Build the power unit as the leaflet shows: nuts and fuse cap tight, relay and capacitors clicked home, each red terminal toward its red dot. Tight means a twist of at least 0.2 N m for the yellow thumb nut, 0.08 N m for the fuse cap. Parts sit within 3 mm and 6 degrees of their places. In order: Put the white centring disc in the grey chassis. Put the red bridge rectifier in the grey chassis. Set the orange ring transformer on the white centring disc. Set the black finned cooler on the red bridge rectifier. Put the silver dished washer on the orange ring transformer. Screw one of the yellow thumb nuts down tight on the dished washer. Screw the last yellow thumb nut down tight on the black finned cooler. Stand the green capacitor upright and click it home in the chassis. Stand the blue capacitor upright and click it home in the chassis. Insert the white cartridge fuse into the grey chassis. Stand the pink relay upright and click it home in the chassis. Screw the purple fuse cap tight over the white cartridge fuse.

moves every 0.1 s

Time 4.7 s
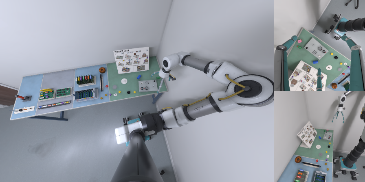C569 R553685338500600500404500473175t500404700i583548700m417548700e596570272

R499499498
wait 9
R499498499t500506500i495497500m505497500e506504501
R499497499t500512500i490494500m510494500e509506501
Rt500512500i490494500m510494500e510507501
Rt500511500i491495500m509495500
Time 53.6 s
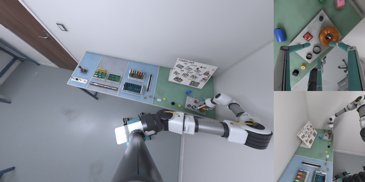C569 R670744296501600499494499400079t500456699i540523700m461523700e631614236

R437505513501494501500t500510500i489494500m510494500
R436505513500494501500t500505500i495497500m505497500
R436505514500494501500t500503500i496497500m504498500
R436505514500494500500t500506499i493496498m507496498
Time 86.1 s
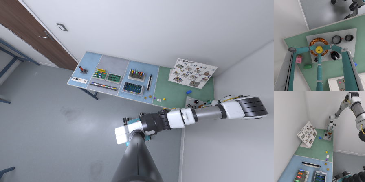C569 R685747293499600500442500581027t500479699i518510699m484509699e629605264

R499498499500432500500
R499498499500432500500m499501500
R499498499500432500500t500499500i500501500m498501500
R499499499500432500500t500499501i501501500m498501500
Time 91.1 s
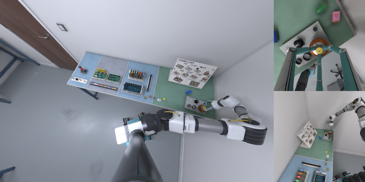C569 R684747292500600500503500400021t500483698i514508700m486509699e633618240

R498498500500565500500
R498498501500565499500e500495519
R498498501500565499500t500510497i483492494
R498498501500565500500
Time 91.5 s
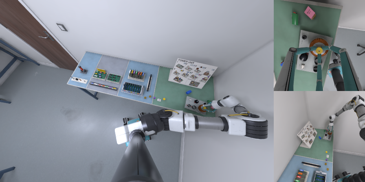C569 R684747292500600500432500427020t500483698i514508700m486508699e632613246

R498498501500565500500m514490494
R498498501500565500500
R498498501500565500500
R498498501500564500500i482492493
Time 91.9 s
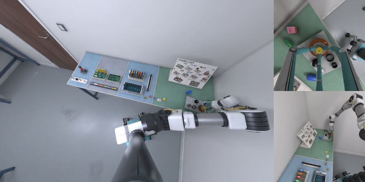C569 R684747292499600500400499495020t500483698i514508700m486508699e631609254

R498498501500564499500
R498498501500565499500
R498498501500565499500
R498498501501565500500
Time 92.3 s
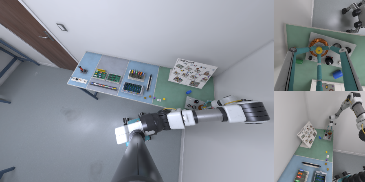C569 R684747292500600500425500566020t500482699i514507699m486507699e629605262

R498498501501565500500
R498498501500565500500i484493495e498502523
R499498501500562500500t500509498i488495496m511494496
R498498501500548500500t500503499i496498499m504498499
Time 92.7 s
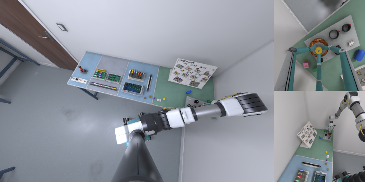C569 R684747292500600500483500599020t500481699i513507699m486507699e627603269

Rt500500499i501500500m500501500
R498498500500493500500t500499500i501501500m499501500
R498498500500463500500t500499500i502502500m499501500
R499498499500443500500t500498500i502502500m499501500
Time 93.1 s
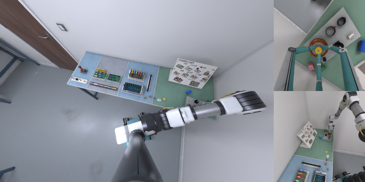C569 R684747292500600500499500600025t500479699i515508699m483508700e627603270

R499498499500436500500i503502500
R500498499500434500500
R499499499500434500500i502501500m498502500
R499499499500434500500
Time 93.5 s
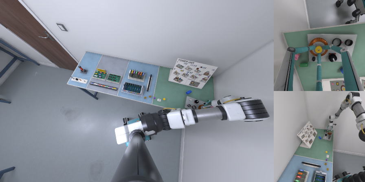C569 R684746293500600500429499571029t500477699i518510699m482509700e629605262

R498499499500435500500i502501500
R499498499500435499500i502501500m499501500
R499498499500434500500t500500501i501501500
R499498499500434500500e508519478
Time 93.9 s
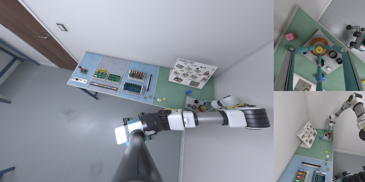C569 R684746292500600500400500500032t500477699i520511700m481511700e631608254

R499499499500434500500
R499499500500435500500
R499499500500435500500
R499498500500434500500
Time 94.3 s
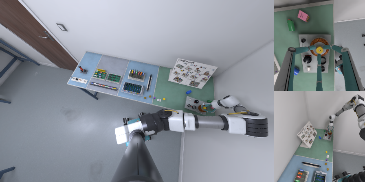C569 R684746292499600500429500430033t500477700i520511700m480511700e632613247

R498498500500434500500
R498498499500434500500
R498499499500434500500
R499499500500434500500
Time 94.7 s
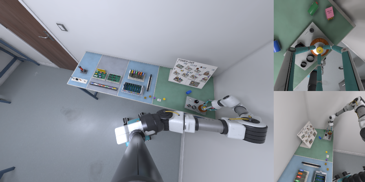C569 R684746292500600500500500400033t500477700i520511700m480511700e633617240

R498499500500434500500e505523487
R498498500500435500500
R498498500500435500500
R499498500500434500500
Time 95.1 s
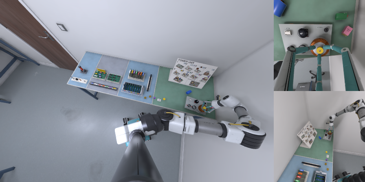C569 R684746292500600500570500429033t500477700i520511700m480511700e634623235

R499499500500434500500
R499499500500434500500
R498499500500438500500
R498498500500456500500
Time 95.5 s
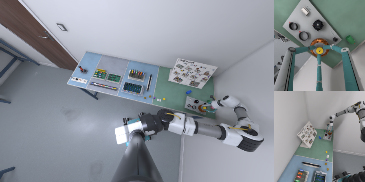C569 R684746292500600500600500499033t500477700i520511700m480511700e634627231

R498499500500477500500
hold
Rt500503500i497499500m503499500
Rt500506500i495498500m505498500
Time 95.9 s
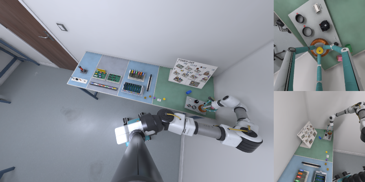C569 R684746292500600500598500519031t500478700i519511700m481511700e634628230

Rm505498500
Rt500506500i496497500m505497500
Rt500506500i500499500m500500499
Rt500503499i496498499m504498499
Rt500506497i490494496m510494496
